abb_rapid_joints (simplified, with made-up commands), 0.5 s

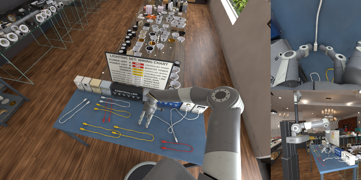R joints -20 77 49 95 -94 53 -109, 370 472 23, 1 5 -100, -92 -38 -3, 22, tips 0 -24 176, 30 125 157, 0 21 177, -30 125 157. Torso joints 929. Base. Head 48 54. Camera -12 211 969, 39 44 -81, 75 -67 0
MoveAbsJ [-19.9,77.4,48.5,95.3,-94.1,53.3,-109.4], v10, fine, tool0;
g_MoveTo 21.7;
Set_thumb [0.0,-23.9,175.7];
Set_index [30.3,125.1,156.6];
Set_middle [0.0,21.1,177.1];
Set_ring [-30.3,125.2,156.6];
Set_torso [929.4];
Set_base [0.0,0.0,0.0];
Set_head [48.3,54.1];

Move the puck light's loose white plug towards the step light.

MoveAbsJ [-19.9,77.5,48.5,95.1,-94.1,53.3,-109.5], v10, fine, tool0;
g_MoveTo 12.8;
Set_thumb [0.0,-17.7,175.7];
Set_index [30.3,125.4,156.8];
Set_middle [0.0,17.0,178.0];
